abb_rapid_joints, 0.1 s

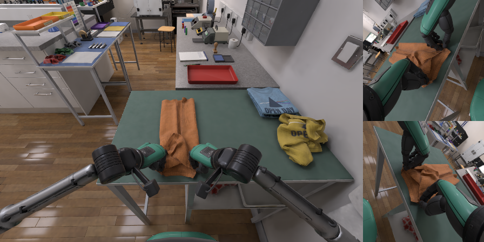R joints 6 38 -38 136 21 -73 18, 329 -55 917, 3 1 -100, 79 61 3, 0, tips 16 43 122, 19 58 126, 4 58 125, -13 52 122, -28 54 110. L joints 13 51 -44 138 25 -66 30, 330 76 919, 3 -3 -100, -82 57 -4, 0, tips 13 -45 125, 22 -48 125, 3 -54 126, -12 -47 122, -27 -49 110. Torso joints 337. Base. Head 0 44. Camera 99 0 1395, 69 0 -72, 0 -100 0
T_ROB_R: MoveAbsJ [5.5,38.0,-37.7,136.4,21.3,-72.9,17.9], vmax, fine, tool0;
T_ROB_R: g_MoveTo 0.0;
T_ROB_R: Set_thumb [15.7,42.9,121.7];
T_ROB_R: Set_index [18.7,57.7,125.6];
T_ROB_R: Set_middle [4.2,57.6,125.0];
T_ROB_R: Set_ring [-12.6,51.8,121.6];
T_ROB_R: Set_little [-27.9,54.0,109.6];
T_ROB_L: MoveAbsJ [13.1,50.6,-44.3,137.8,24.9,-66.3,29.7], vmax, fine, tool0;
T_ROB_L: g_MoveTo 0.0;
T_ROB_L: Set_thumb [13.4,-45.0,124.8];
T_ROB_L: Set_index [22.4,-47.6,124.8];
T_ROB_L: Set_middle [3.5,-54.0,126.2];
T_ROB_L: Set_ring [-12.0,-46.7,122.0];
T_ROB_L: Set_little [-27.2,-48.6,109.7];
Set_torso [337.3];
Set_base [0.0,0.0,0.0];
Set_head [0.0,43.9];

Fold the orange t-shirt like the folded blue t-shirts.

T_ROB_R: MoveAbsJ [6.5,37.8,-37.3,136.9,22.3,-74.5,18.0], vmax, fine, tool0;
T_ROB_R: Set_thumb [18.7,65.9,110.7];
T_ROB_R: Set_index [19.7,38.7,117.6];
T_ROB_R: Set_middle [4.1,48.8,121.0];
T_ROB_R: Set_ring [-12.6,51.0,121.6];
T_ROB_R: Set_little [-27.9,53.0,109.6];
T_ROB_L: MoveAbsJ [14.0,50.7,-43.6,138.5,26.3,-67.6,29.7], vmax, fine, tool0;
T_ROB_L: Set_thumb [19.2,-77.8,108.5];
T_ROB_L: Set_index [18.3,-30.5,116.0];
T_ROB_L: Set_middle [4.9,-43.3,121.7];
T_ROB_L: Set_ring [-12.0,-46.6,122.0];
T_ROB_L: Set_little [-27.1,-48.5,109.7];
Set_base [-0.1,0.0,0.0];
